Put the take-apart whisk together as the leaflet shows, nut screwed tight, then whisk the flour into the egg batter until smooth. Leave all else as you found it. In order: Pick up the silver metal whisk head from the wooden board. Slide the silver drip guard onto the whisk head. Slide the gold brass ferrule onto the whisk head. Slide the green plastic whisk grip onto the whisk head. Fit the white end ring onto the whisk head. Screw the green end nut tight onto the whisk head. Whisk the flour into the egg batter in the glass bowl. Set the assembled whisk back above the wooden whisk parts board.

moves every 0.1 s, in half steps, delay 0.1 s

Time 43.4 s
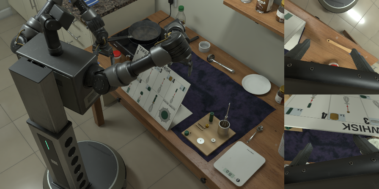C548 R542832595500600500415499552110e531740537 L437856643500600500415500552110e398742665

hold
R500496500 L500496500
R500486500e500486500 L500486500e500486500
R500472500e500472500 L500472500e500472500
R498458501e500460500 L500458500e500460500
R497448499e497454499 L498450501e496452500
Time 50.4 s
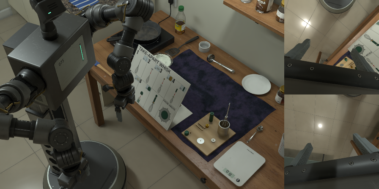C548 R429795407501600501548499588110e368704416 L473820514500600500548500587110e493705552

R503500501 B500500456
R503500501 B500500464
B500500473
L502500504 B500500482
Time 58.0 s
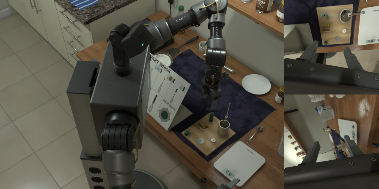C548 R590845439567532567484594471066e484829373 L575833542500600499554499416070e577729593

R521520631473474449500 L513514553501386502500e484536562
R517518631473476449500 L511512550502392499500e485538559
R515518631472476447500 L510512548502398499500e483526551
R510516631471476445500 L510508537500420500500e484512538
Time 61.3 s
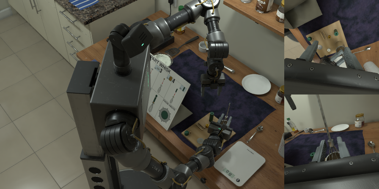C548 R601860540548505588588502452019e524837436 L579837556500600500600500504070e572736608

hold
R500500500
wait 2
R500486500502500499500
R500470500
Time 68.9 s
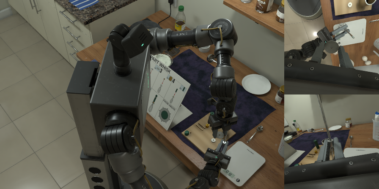C548 R591853496548501588588501452013e508837397 L578819480500600500595500530038e578726537

L500500500499500498500
hold
hold
hold
L511500506
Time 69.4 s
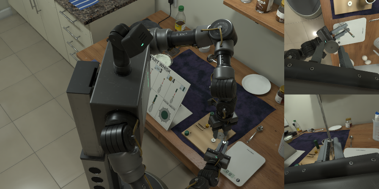C548 R591853496548501588588500452013e508837397 L578819480501600500595499530038e578726537

L523502512
L543504523
L554508528
L553506527
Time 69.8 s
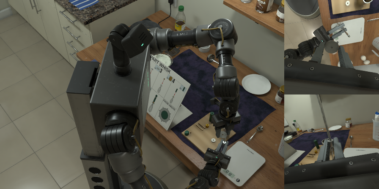C548 R590852496548501588588500452013e508837397 L582820482500600500595500530038e579727539

L537504519
L517500510
hold
hold
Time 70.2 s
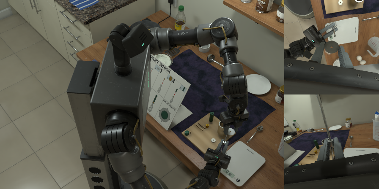C548 R591853496548501588588500452013e508837397 L590821486500600500595500530038e580728542

L500500500
hold
hold
hold
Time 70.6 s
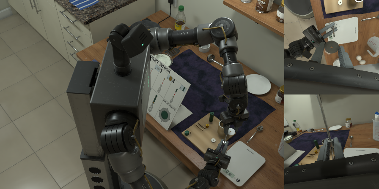C548 R591853496548501588588500452013e508837397 L590821486501600500595499530038e580728542

L497502508
L494504516
L491508528
L489510534
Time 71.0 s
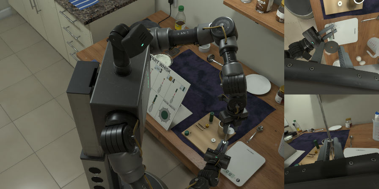C548 R591853496548501588588500452013e508837397 L589822489501600500595499530038e581728545

L493512527
L495512513
hold
hold
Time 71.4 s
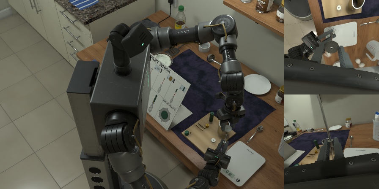C548 R591853496548501588588500452013e508837397 L588824493500600500595500530038e582730549

hold
hold
L501500502
L503502503
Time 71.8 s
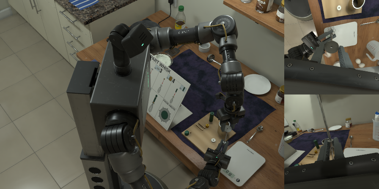C548 R591853496548501588588500452013e508837397 L588824493500600500595499530038e581730548

L503504501
hold
L498502501
L498504501
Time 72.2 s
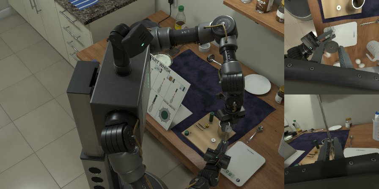C548 R591853496548501588588500452013e508837397 L589825493500600500595499530038e582730549

L500506500
L500506500
hold
hold
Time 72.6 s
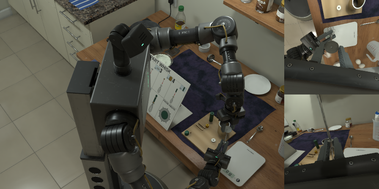C548 R591853496548501588588500452013e508837397 L589826493500600500595500530038e582731549

hold
L500510500
L500524500
L500544500e505524491
L500560500
